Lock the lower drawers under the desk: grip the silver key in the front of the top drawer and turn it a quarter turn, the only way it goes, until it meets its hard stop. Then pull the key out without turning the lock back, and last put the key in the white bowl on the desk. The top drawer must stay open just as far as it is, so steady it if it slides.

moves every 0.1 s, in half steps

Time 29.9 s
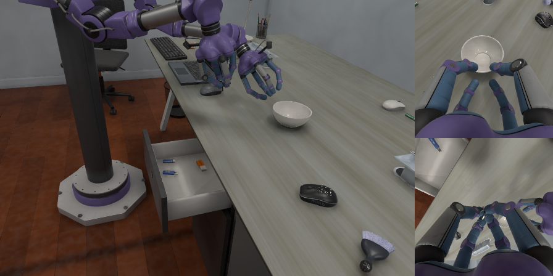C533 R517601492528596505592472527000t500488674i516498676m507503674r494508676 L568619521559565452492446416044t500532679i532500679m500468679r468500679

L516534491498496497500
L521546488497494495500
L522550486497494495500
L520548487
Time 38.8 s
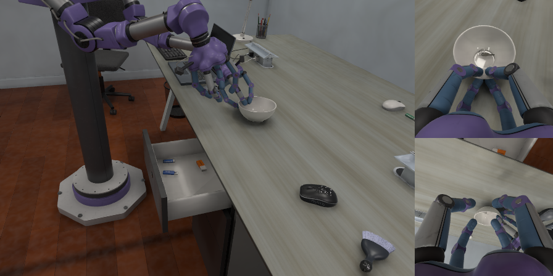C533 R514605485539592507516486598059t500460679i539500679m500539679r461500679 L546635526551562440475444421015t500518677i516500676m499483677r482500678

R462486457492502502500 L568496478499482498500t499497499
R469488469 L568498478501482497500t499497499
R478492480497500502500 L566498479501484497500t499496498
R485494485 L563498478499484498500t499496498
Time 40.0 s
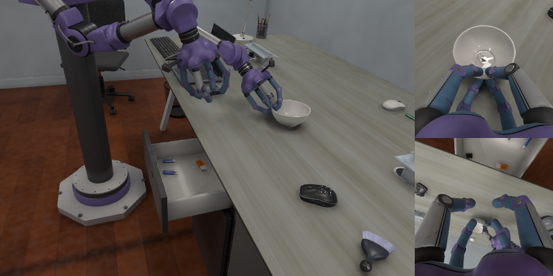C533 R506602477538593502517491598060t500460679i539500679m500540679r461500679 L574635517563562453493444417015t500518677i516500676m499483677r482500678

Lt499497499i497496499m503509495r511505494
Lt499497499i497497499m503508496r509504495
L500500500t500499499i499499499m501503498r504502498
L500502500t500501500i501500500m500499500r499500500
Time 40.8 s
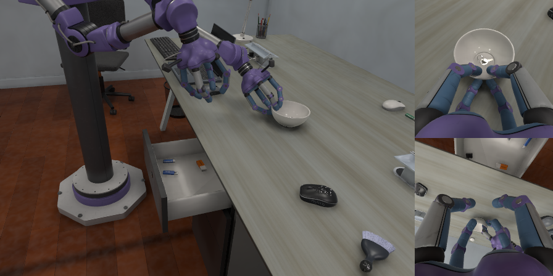C533 R506602477538593502517491598060t500460679i539500679m500540679r461500679 L574635517563562453493444417028t500524677i521500677m498477677r476499678

L491468505t500508501i510500502m503485501r487502501
L489458509m502490501r491502501
L483446514i503500501m501496500r495502500
L476440523t500502500i504500500m499500500r499500500
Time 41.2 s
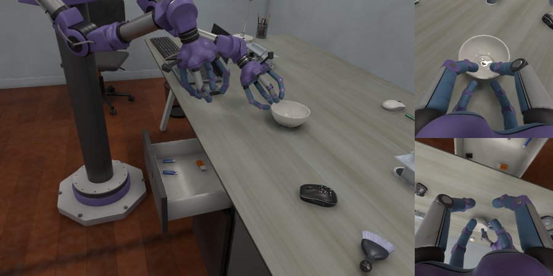C533 R506602477538593502517491598060t500460679i539500679m500540679r461500679 L572628519563562453493444417050t500533678i531500678m501463679r463501679

L467436532i504500500m499503500r502499500
L462436539t500505500i506500500m499500500r500499500
L456438548
L450442553t500505500i505500500m500497500r497500500
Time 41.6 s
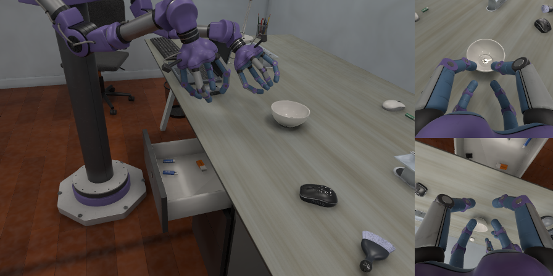C533 R506602477538593502517491598060t500460679i539500679m500540679r461500679 L564612527563562453493444417054t500537678i536500679m500463679r463500679

L450450553m500497500
L457460547500500500500
L468474536
L477484524
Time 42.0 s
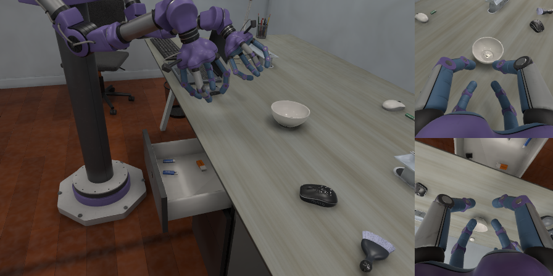C533 R506602477538593502517491598060t500460679i539500679m500540679r461500679 L554603537563561453493444418060t500540678i539500679m500461679r461500679

L489492513
hold
hold
hold
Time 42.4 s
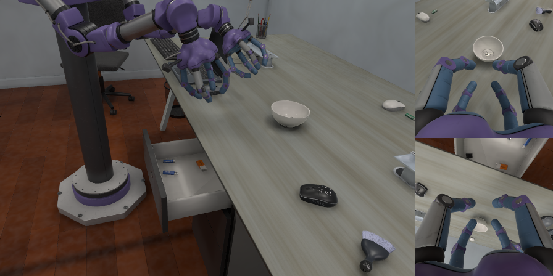C533 R506602477538593502517491598060t500460679i539500679m500540679r461500679 L553602539563561453493444417060t500540678i540500679m500460679r461500679

hold
hold
hold
hold
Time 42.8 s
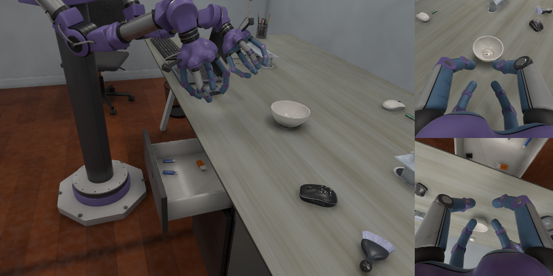C533 R506602477538593502517491598060t500460679i539500679m500540679r461500679 L553602539563561453493444417060t500540678i540500679m500460679r461500679

hold
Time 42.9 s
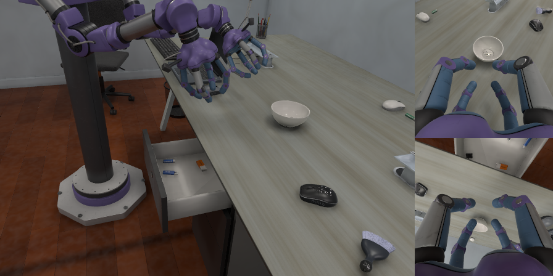C533 R506602477538593502517491598060t500460679i539500679m500540679r461500679 L553602539563561453493444417060t500540678i540500679m500460679r461500679

hold
hold
hold
hold
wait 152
done
